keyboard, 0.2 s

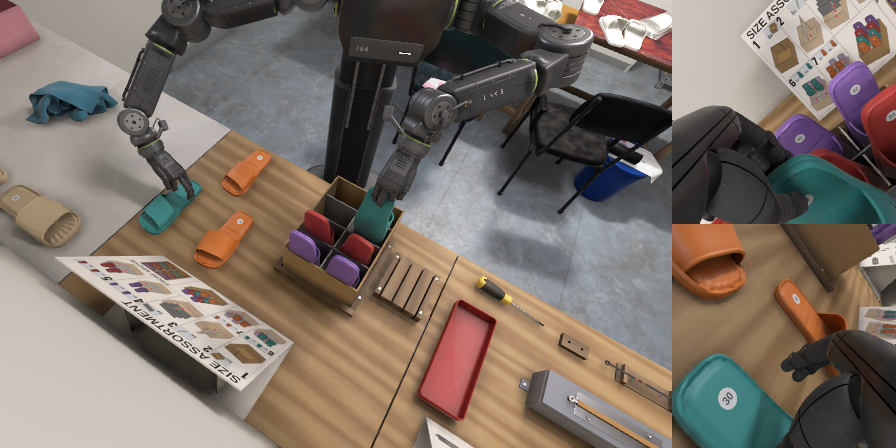R -360 842 592, -9 99 -15, 86 0 -52, 81, tips 13 -8 104, 20 87 105, 5 87 105, -8 34 55, -18 33 50. L 163 598 431, -1 100 -1, 51 1 86, 7, tips 13 -30 104, 19 -50 105, 5 -50 105, -8 -35 48, -18 -35 43. Base. Camera 1690, 9 86 51, 99 -11 0

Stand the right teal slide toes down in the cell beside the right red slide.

R> f19 x4 thumb 0 5 0 index 0 -3 0 middle 0 -2 0 L> a1 f34 s4 i1 x7
